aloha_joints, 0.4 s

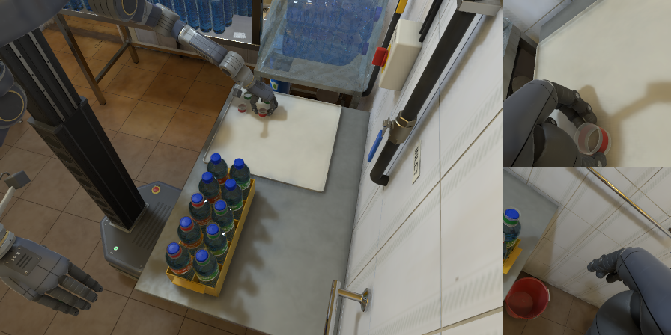R joints 88 63 -50 108 69 -97 2, 400 -430 358, 0 0 -100, 100 0 0, 96, tips 15 -12 123, 21 106 124, 4 106 125, -13 107 122, -28 104 102. L joints 93 47 -107 87 24 -43 38, 454 404 28, 0 0 -100, -95 -32 0, 33, tips 15 -23 124, 24 -71 125, 6 -71 125, -10 -41 66, -21 -39 59. Torso joints 730. Base. Camera 790 -457 995, -23 51 -83, 92 40 -1
[1.617, 0.814, -1.869, 1.511, 0.416, -0.757, 0.655, 0.35, 0.015, -0.023, 0.124, 0.024, -0.071, 0.125, 0.006, -0.071, 0.125, -0.010, -0.041, 0.066, -0.021, -0.039, 0.059, 1.538, 1.105, -0.868, 1.893, 1.203, -1.688, 0.032, 1.00, 0.015, -0.012, 0.123, 0.021, 0.106, 0.124, 0.004, 0.106, 0.125, -0.013, 0.107, 0.122, -0.028, 0.104, 0.102, 0.730, 0.000, 0.000, 0.000]

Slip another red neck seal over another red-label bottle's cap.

[1.624, 0.846, -1.849, 1.575, 0.446, -0.813, 0.652, 0.14, 0.018, -0.055, 0.113, 0.022, -0.054, 0.121, 0.005, -0.056, 0.120, -0.010, -0.040, 0.064, -0.021, -0.039, 0.056, 1.538, 1.105, -0.868, 1.893, 1.203, -1.688, 0.032, 1.00, 0.015, -0.012, 0.123, 0.021, 0.106, 0.124, 0.004, 0.106, 0.125, -0.013, 0.107, 0.122, -0.028, 0.104, 0.102, 0.730, 0.000, 0.000, 0.000]
